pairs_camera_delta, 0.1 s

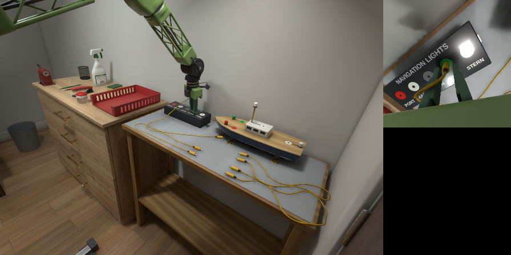R 12 -94 1080, 3 85 53, 51 44 -74, 25. Base. Camera 1345, 6 -88 -48

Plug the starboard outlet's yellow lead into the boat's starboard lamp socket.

position x=+0 y=-20 z=-13 rotation rx=+0.0 ry=-0.1 rz=-0.3 | base forward=+0 left=+0 turn_left=+0.0
